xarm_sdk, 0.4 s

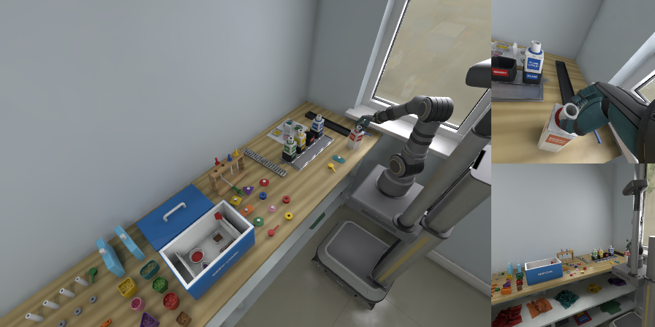R 360 -223 139, 21 27 -94, 78 -62 0, 21, tips 13 22 104, 20 56 106, 5 56 105. Base. Camera 17 953 1059, 51 -44 -74, -71 -71 -6
arm.set_servo_cartesian([360.1, -222.5, 139.0, -179.9, -20.1, 51.5])
arm.set_gripper_position(224)
arm.move_thumb(13.0, 21.9, 104.4)
arm.move_index(19.8, 55.6, 105.8)
arm.move_middle(5.3, 55.9, 104.9)
base.move(0.0, 0.0, 0.0)

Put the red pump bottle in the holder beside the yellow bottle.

arm.set_servo_cartesian([377.3, -206.2, 174.7, -179.8, -19.5, 53.8])
arm.set_gripper_position(68)
arm.move_thumb(14.0, 33.3, 101.4)
arm.move_index(18.8, 49.1, 103.8)
arm.move_middle(5.3, 51.0, 102.9)
